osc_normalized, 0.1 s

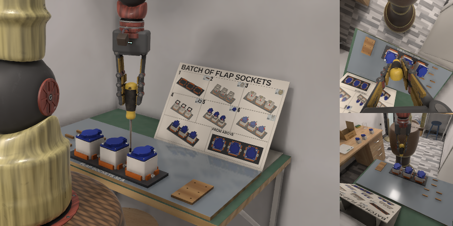R 508 172 251, 0 0 -100, -45 89 0, 31. Camera -309 -507 559, 79 53 -31, 57 -82 5

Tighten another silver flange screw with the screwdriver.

[0.002, 0.000, 0.000, -0.002, 0.000, -0.333, 0.67]
